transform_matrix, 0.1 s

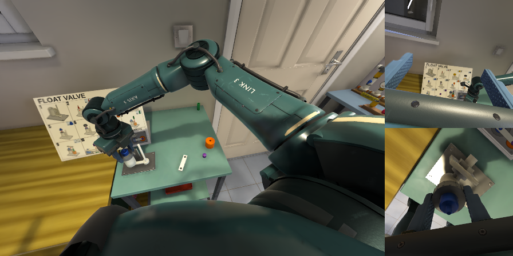R 480 34 98, 0 1 -100, 56 -83 -1, 46. L 286 355 564, 92 -39 -7, -39 -92 -1, 110. Base. Head -30 45. Camera 99 -41 536, 61 -35 -71, -50 -86 0
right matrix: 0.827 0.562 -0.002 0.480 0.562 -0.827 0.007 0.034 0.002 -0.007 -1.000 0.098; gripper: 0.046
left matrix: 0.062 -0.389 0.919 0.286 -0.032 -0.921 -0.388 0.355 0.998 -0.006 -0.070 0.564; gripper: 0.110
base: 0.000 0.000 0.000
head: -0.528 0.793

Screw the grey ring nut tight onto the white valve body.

right matrix: 0.802 0.597 -0.001 0.479 0.597 -0.802 0.007 0.034 0.003 -0.007 -1.000 0.098; gripper: 0.057
left matrix: 0.062 -0.389 0.919 0.285 -0.032 -0.921 -0.387 0.355 0.998 -0.006 -0.070 0.565
head: -0.526 0.791
